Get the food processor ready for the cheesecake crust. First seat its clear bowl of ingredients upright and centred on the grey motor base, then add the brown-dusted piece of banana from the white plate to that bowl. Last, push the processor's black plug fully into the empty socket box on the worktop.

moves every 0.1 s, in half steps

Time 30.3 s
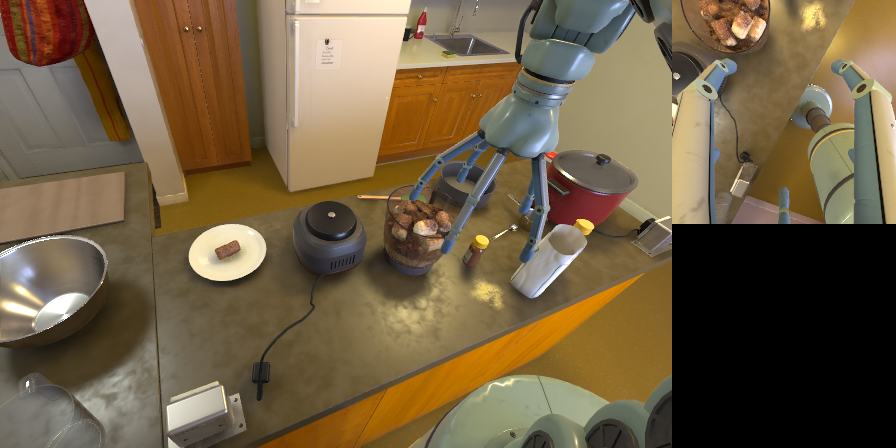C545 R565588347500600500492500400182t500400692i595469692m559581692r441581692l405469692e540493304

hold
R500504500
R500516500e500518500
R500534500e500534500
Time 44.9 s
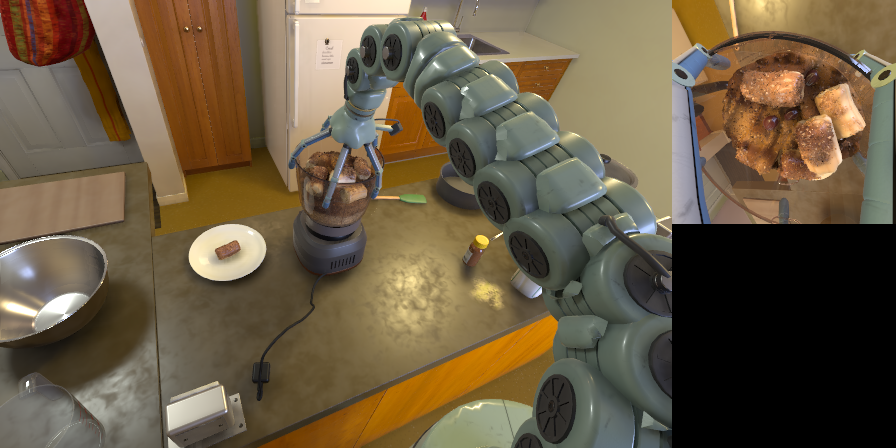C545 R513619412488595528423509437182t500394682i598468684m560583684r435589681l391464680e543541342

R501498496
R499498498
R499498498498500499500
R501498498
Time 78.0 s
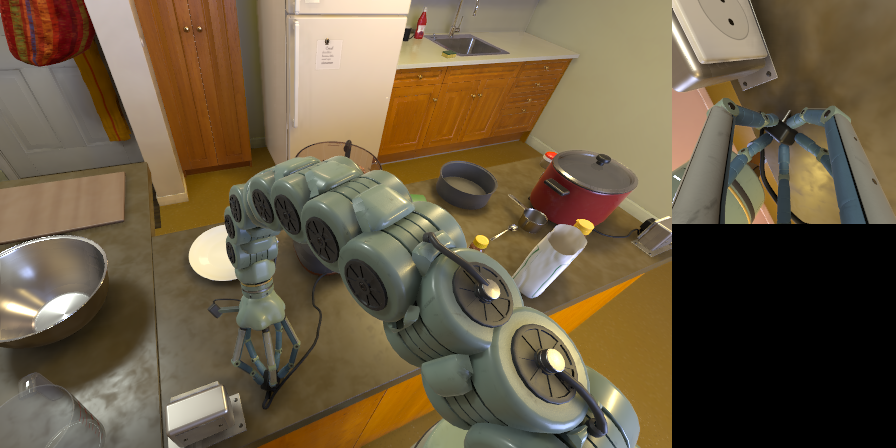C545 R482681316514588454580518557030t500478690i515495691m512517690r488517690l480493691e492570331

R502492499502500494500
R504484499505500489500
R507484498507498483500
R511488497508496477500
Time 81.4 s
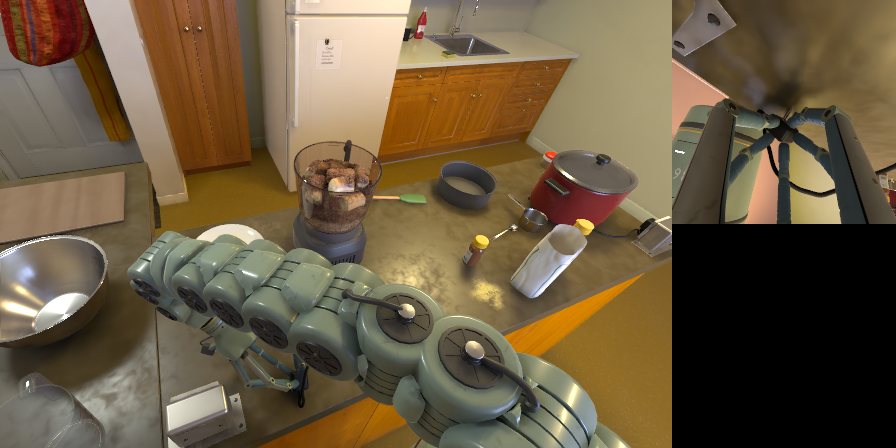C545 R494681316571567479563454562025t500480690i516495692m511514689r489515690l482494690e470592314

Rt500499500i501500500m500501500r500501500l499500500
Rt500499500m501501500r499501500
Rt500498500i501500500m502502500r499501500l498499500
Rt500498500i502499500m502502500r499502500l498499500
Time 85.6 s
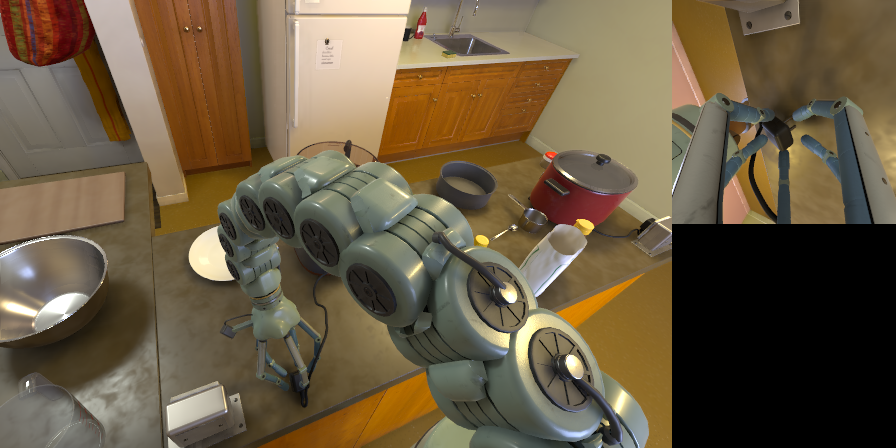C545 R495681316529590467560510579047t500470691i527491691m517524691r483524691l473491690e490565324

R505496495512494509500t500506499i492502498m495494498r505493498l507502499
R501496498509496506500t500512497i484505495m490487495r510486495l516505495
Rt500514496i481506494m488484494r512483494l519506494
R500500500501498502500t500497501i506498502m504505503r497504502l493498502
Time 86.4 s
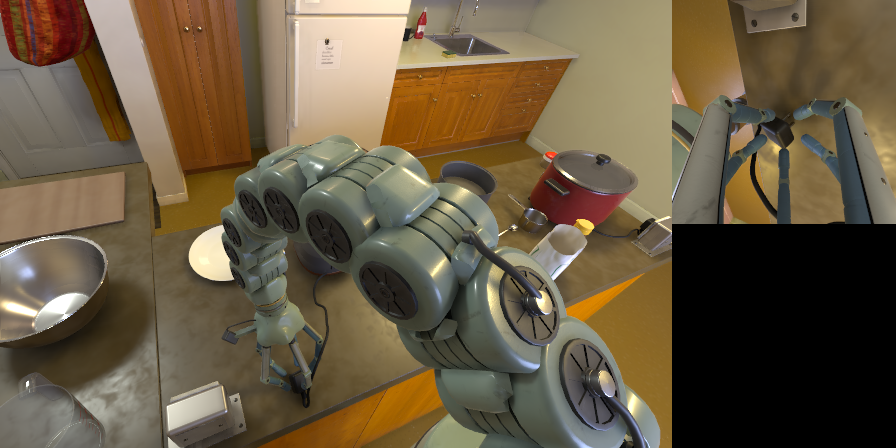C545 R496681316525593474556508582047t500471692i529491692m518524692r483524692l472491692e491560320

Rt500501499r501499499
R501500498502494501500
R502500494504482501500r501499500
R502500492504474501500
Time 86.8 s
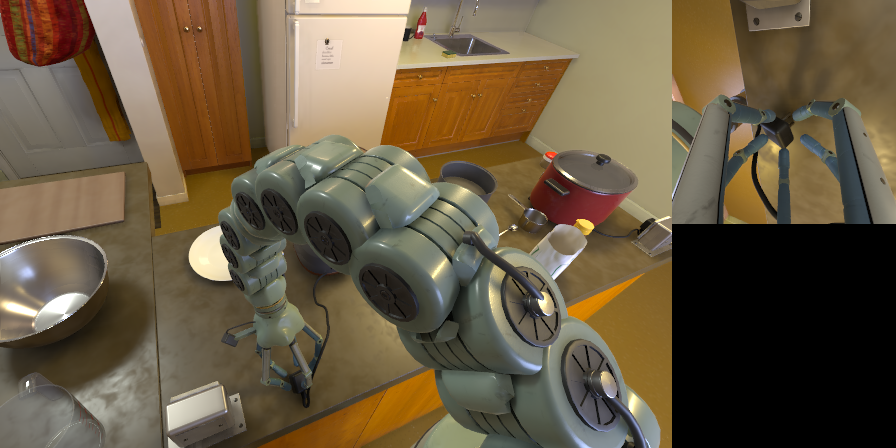C545 R496681316525594475554508584045t500472691i527491692m517523691r483523691l473491692e490560318

R503500490504474501500
R502500492504480501500
R501498496
Rl499500500
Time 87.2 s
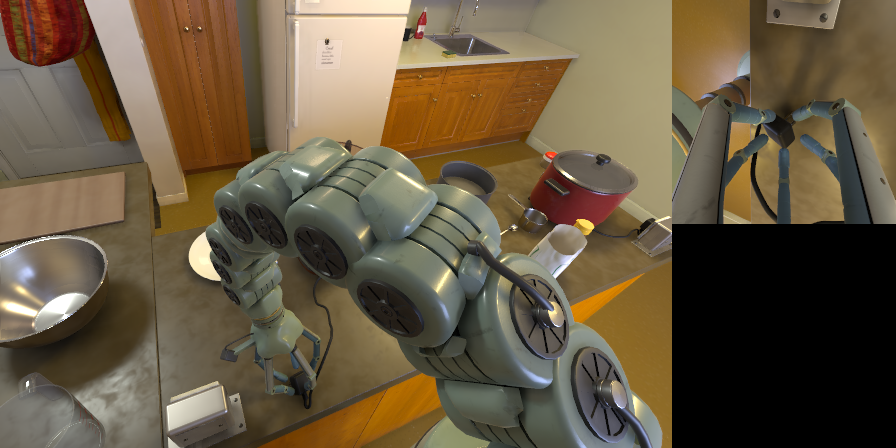C545 R496681315528594482540506592045t500472691i527491692m517523691r483523692l474491692e488558314

hold
hold
Rt500502501i496501500m499498501r502497500l503501500
Rt500504501i494502500m497497501r503495500l505502500
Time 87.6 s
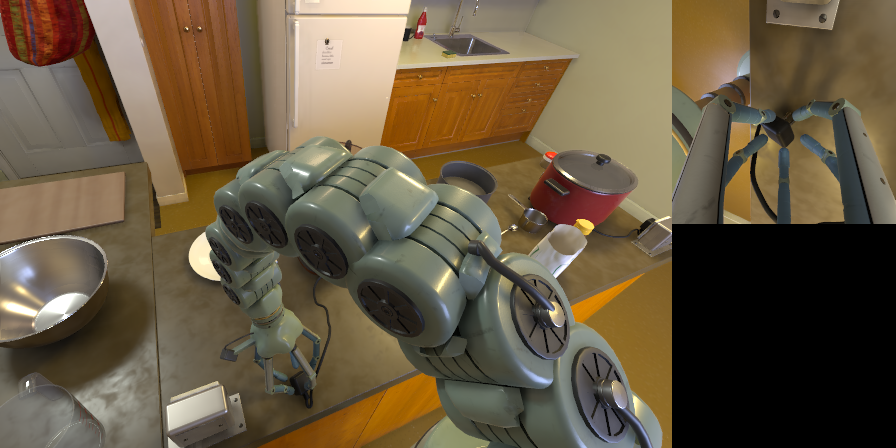C545 R496681315528594482540506592044t500472691i526491692m517523691r483523692l473491692e488558314

Rt500505500i494502500m497496500
Rt500502500i494502500m496495500r501499500l505502500
Rt500501499i494502499m496495499l505502499
Ri498501499m497495500l505502500
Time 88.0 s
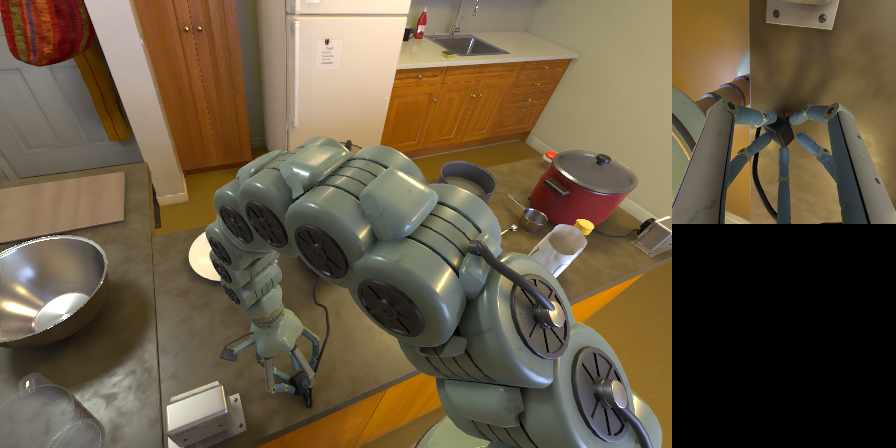C545 R496681315528594482540506592037t500474692i520493692m513517692r484522692l479493692e488558314

Rm497495500r501499499l501500500
Ri498501499m500499500r502497499
Rt500510497i484505495m492489495r510486495l514505495
Rt500520493i473509488m485479488r517476489l527509488
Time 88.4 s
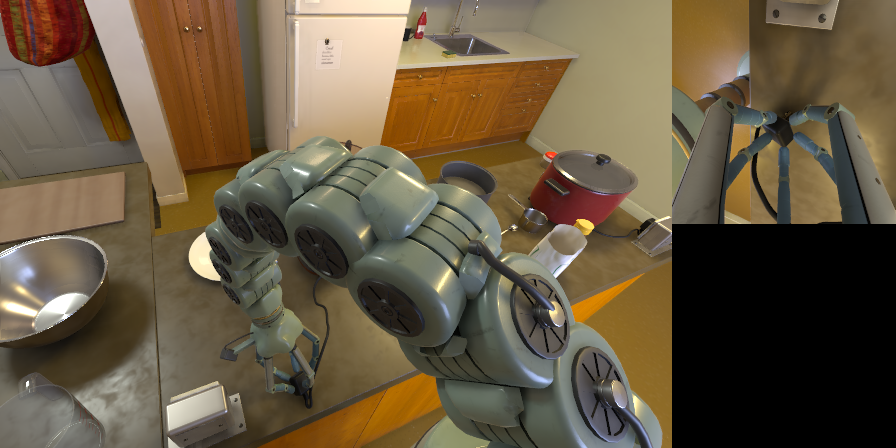C545 R496681315528594482540506592035t500474691i520493692m511516692r484522692l479493692e488558314

Ri473509489
Rm485479489
Ri475508489
hold
hold
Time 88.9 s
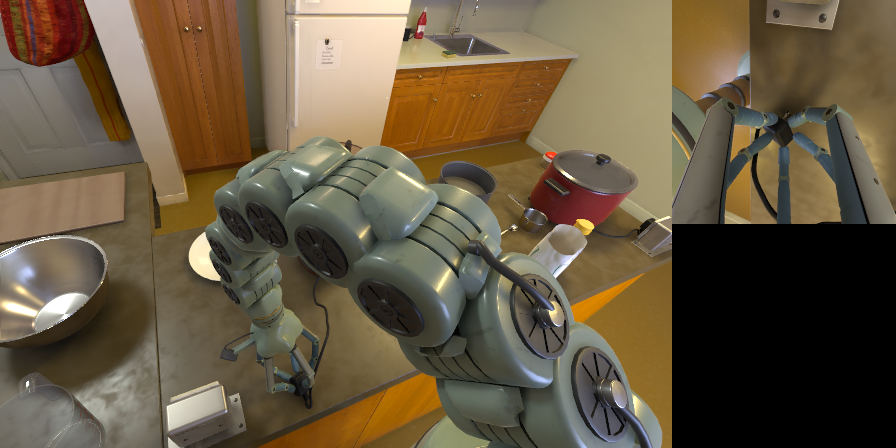C545 R496681315528594482540506592032t500476691i517494691m511515691r485520692l479493692e488558314

R500482500
R500460500499498502500
R496444501497490505500
R489442501494482509500
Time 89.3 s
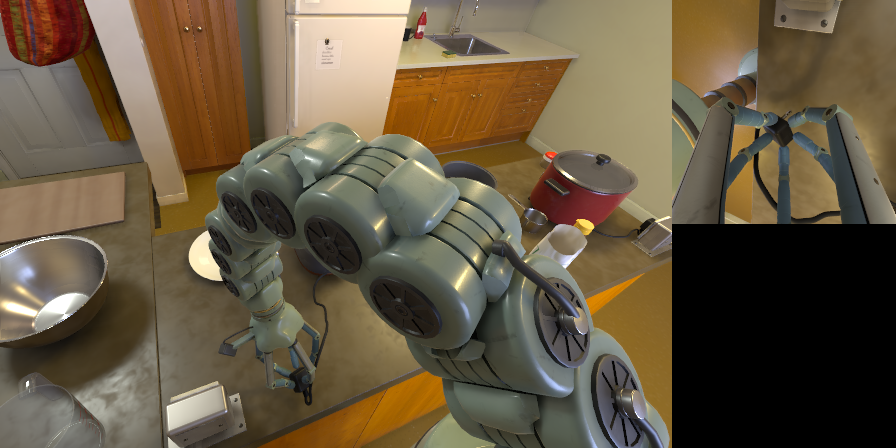C545 R496674315526595482537507593032t500476691i517494691m511515691r485520692l480493692e490552312

R480454505488468515500t500521492i472509487m483476487r518475487l530510487
R476468506484456521500t500523491i469510485m481474485r521472485l533511485
R473484507481448524500t500526490i465511483m479471483r523469483l536512483
R469490506481446524500
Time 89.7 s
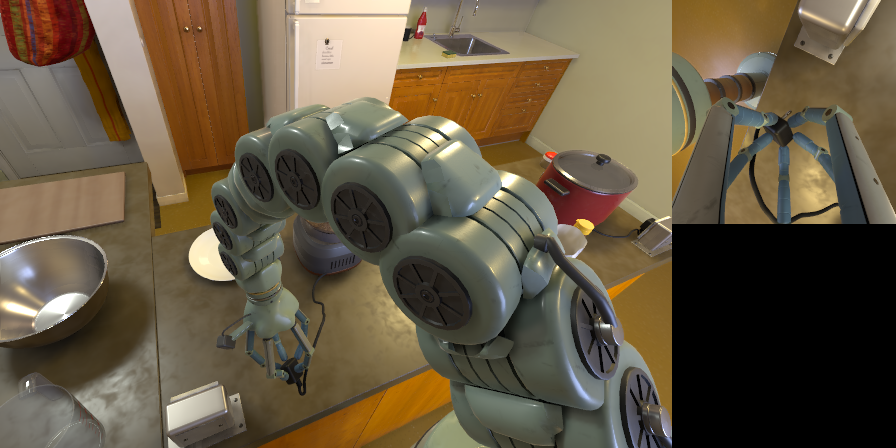C545 R490667316519596479507520598032t500476691i517494691m511515691r486520692l480493692e495546315

R467496508481446526500
R466498510480446528500i466511483
R469498508480444528500
R467496508480444528500
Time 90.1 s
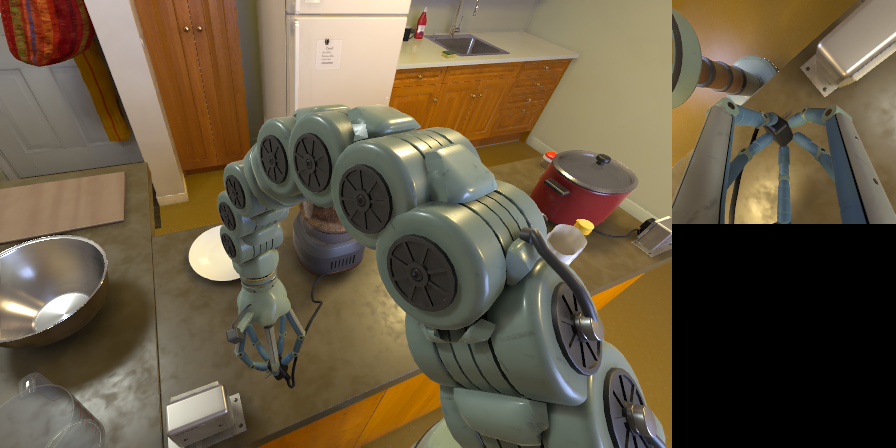C545 R483666317510595471465531589032t500476691i517495691m511515691r486520692l480494691e498548321

R464498509482444528500
R464500509484446529500
R464500509484446531500
R463500507483446533500
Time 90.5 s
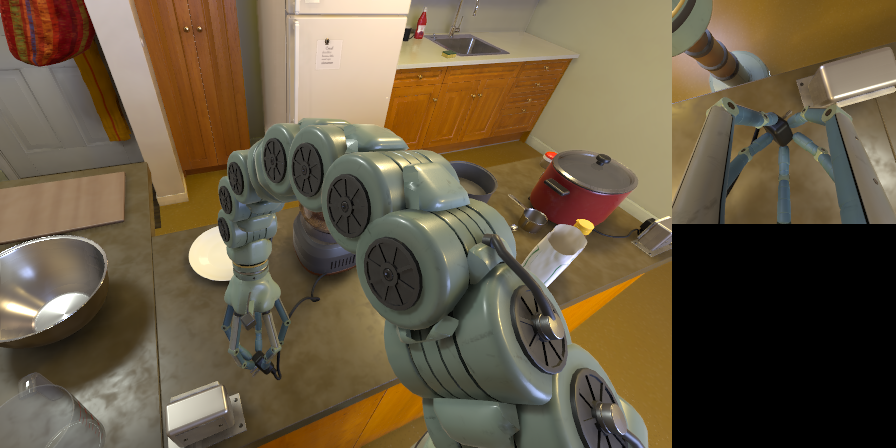C545 R475665318504592462429529564032t500476691i517495691m511515691r486520692l480494691e498553325

R461500508485446533500
R461502508486446536500
R461506506488448538500
R459504508488448538500
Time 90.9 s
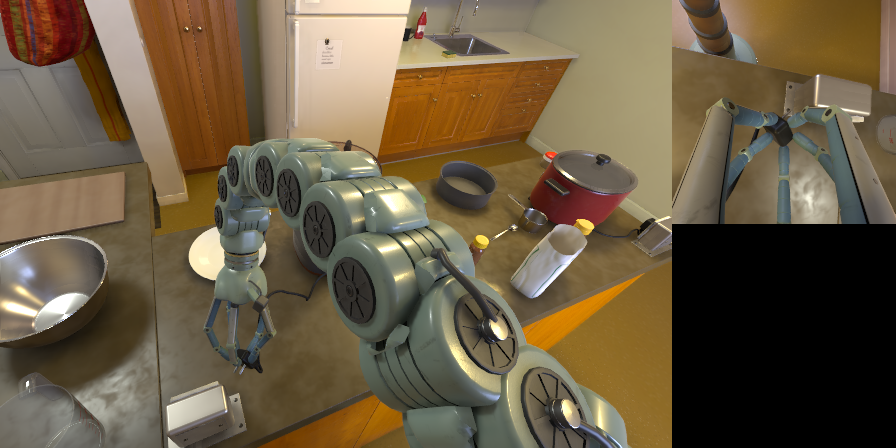C545 R467665319497588453405513529032t500476691i517495691m511515691r486520692l480494691e494561328

R459506508489450541500
R457506507489450543500
R457508507489452543500
R456510503489454541500t500523491i469510485m481474485r520472485l532511485
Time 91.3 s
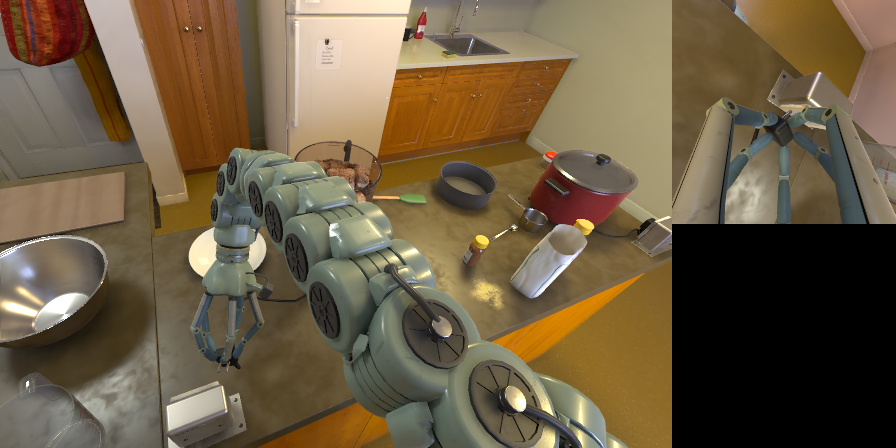C545 R459666320492583445401489498032t500476691i517495691m511515691r486520692l480494691e490572331

R459510498490458539500t500521492i472509487m483476487r518475487l529509487e493558527
R466510497491464535500t500518494i475508489m485479490r517477489l526509489
R468510496494470531500t500521492i472509487m483476487r518475487l529509487
R469516486495474528500t500519494i475508489m485479490r517477489l526509489
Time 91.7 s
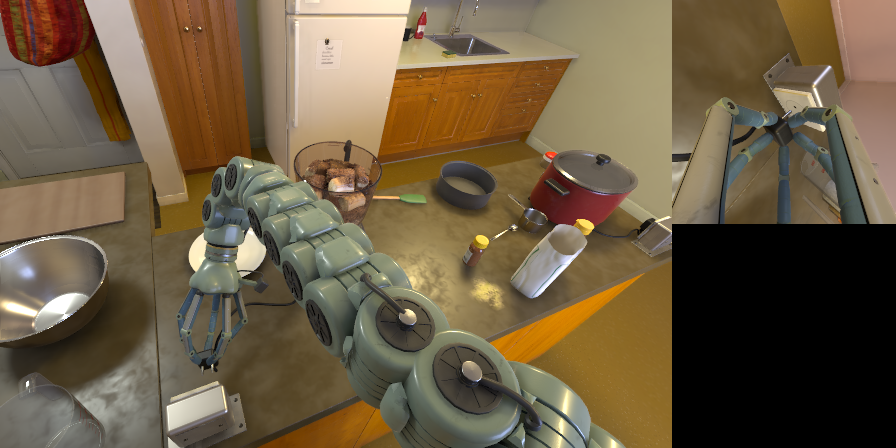C545 R450668319489576436413461470032t500476691i517494691m511515691r486520692l480494691e489584335

R472514480496480524500t500518494r516478489
R480516480498486516500
R488508484499492510500
Re513488520
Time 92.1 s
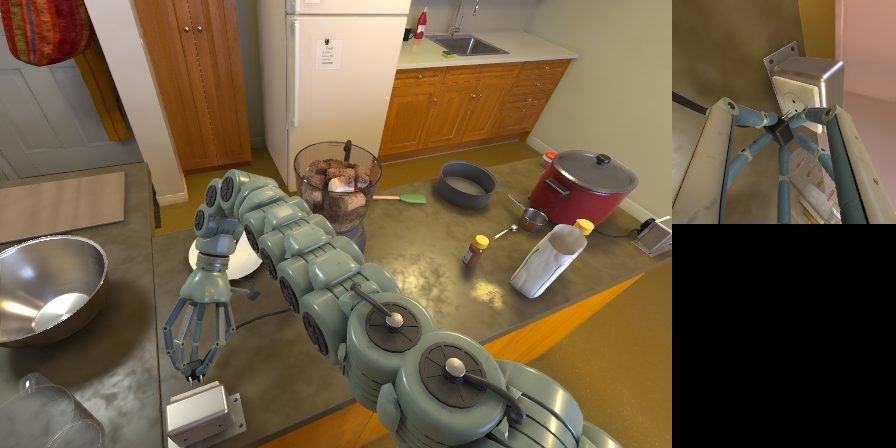C545 R445671315487573433423450461032t500476691i517494691m511515691r486520692l480494691e487590335

R499498502t500520493i474509488m484478489r517476488l527509488e515486523
Rt500522491i470510485m482475486r519473486l531510486e515490523
Rt500525490i467511483m480472484r521471484l534511484
Rt500526489i466511482m479471483r522469483l536512483
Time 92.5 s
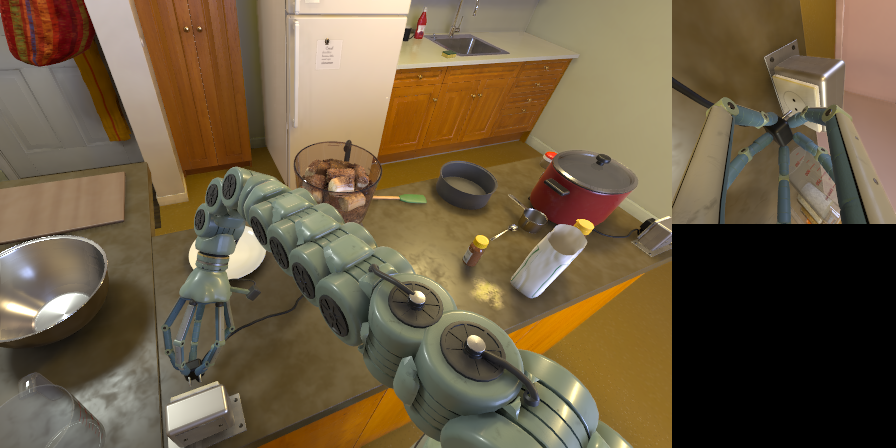C545 R445670315486573433423450461032t500476691i517495691m511515691r486520692l480494691e489588337

hold
R501500502
hold
R501502498
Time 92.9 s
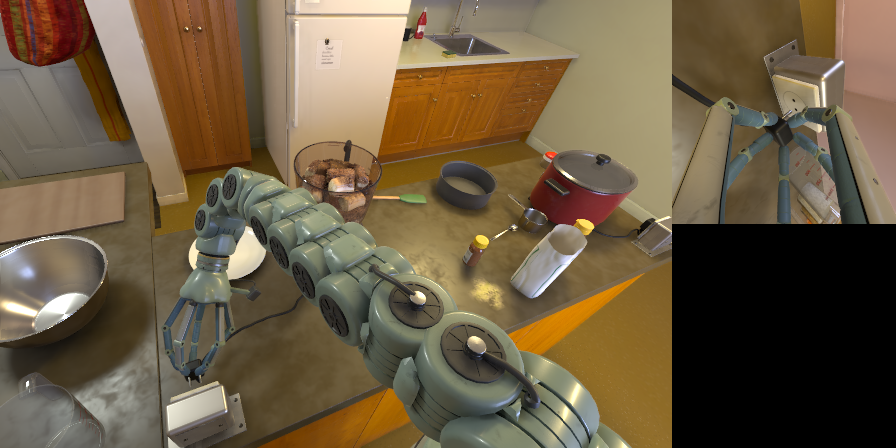C545 R445671315486573433423450461032t500476691i517495691m511515691r486520692l480494691e489588338

R502508492499498498500
R502514486499494498500
R500518484499492498500
R502516486499494498500
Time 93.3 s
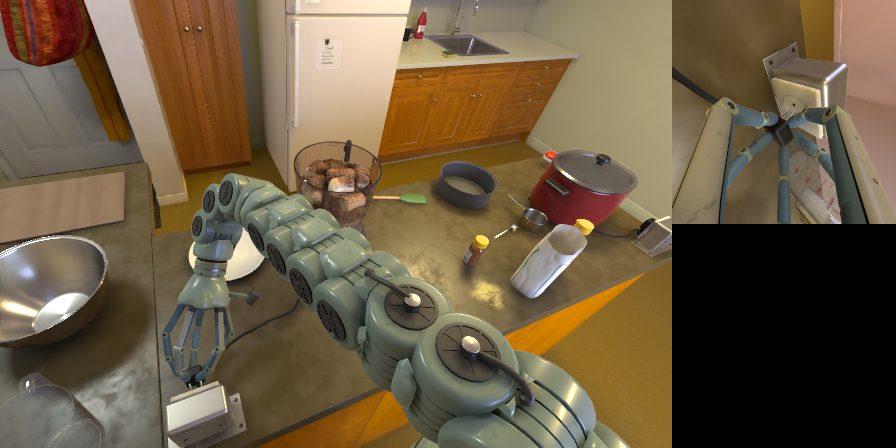C545 R445673313489573432423451459032t500477691i517495691m511515691r486520692l480494691e488591337

R500510492
hold
hold
hold
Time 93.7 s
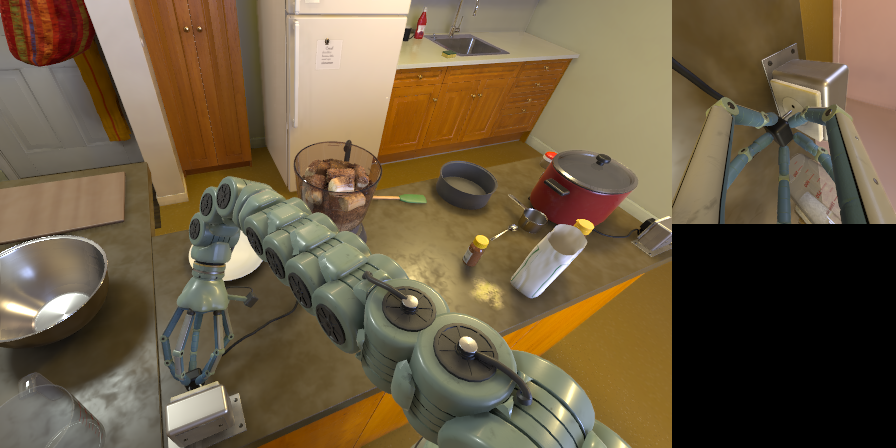C545 R445674312490573432424451458032t500477691i517494691m511515691r486520692l480494691e487592336

R503506495
R504506493
R504506491
R504508491
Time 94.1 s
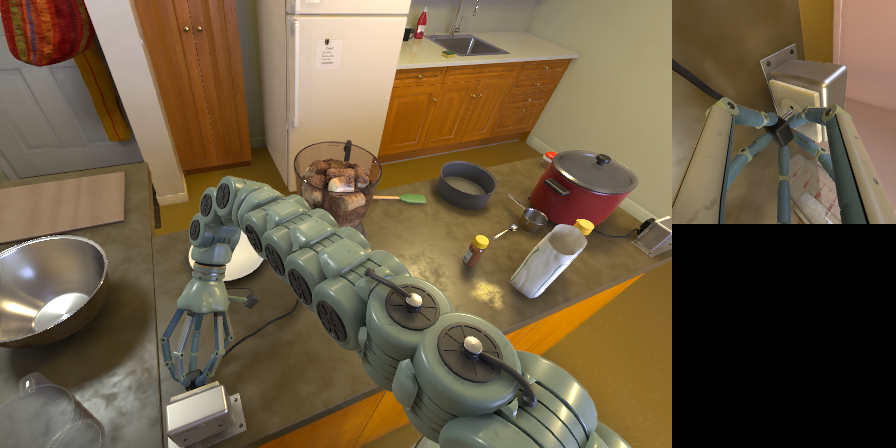C545 R446673311490573432424451458032t500477691i517494691m511515691r486520692l480494691e487591336

hold
hold
hold
R501506496502494501500
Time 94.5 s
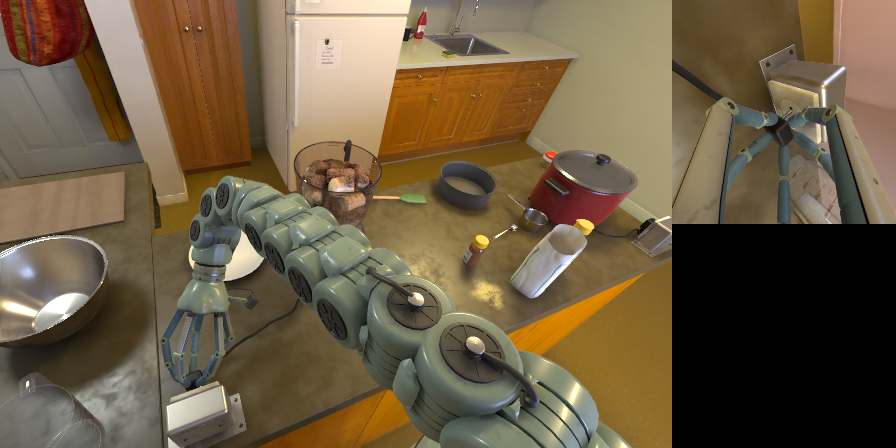C545 R446673311490573432424451458032t500477691i517494691m511515691r486520692l480494691e487590336

R499506496508490502500
R497506495510488503500
R497506495511486505500
R499506498509488504500
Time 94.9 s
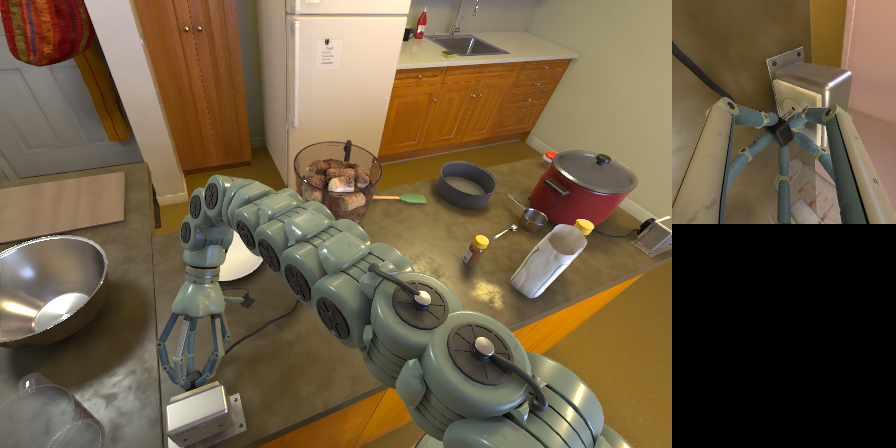C545 R445674310493577436429451449032t500477691i517495691m511515691r486520692l480494691e485586334

R501504498510490503500
hold
hold
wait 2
R498508499
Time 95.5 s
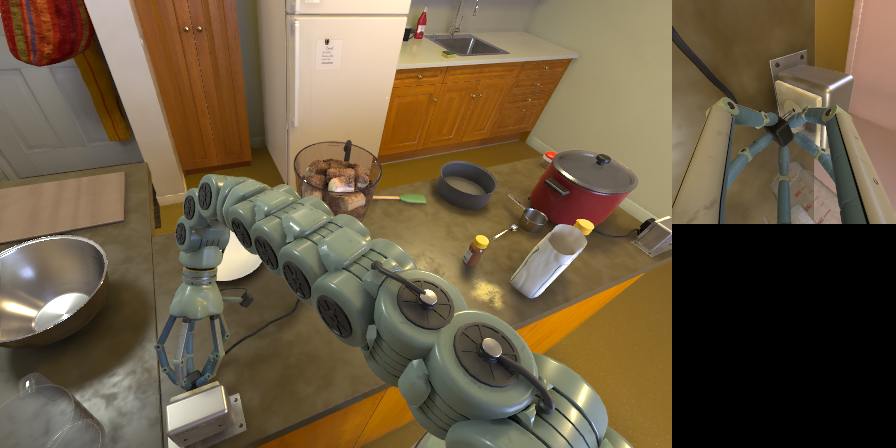C545 R446673310495579439432453444032t500477691i517495691m511515691r486520692l480494691e484583332

R501508496
R502508492
R503508490
R506508487
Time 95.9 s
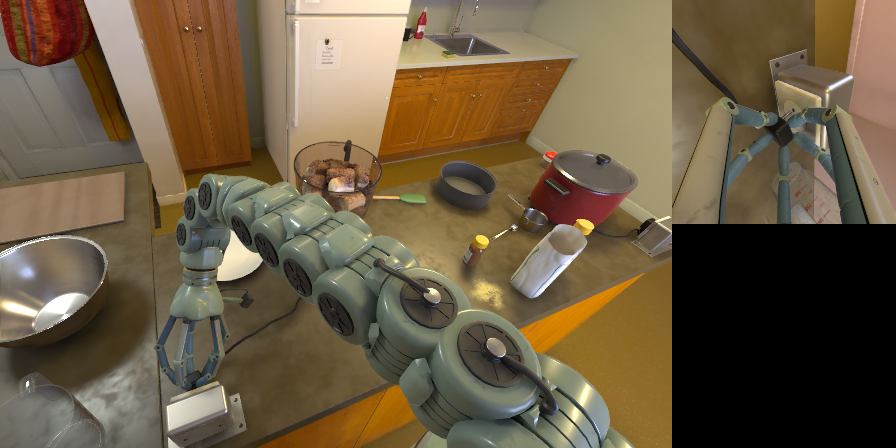C545 R446673310494579440432453444032t500477691i516495691m511515690r486520692l480494691e484582332

R507508483
hold
R503508488t500525490i467512483r523469482l535512483
Ri468511484m480474485l535513483
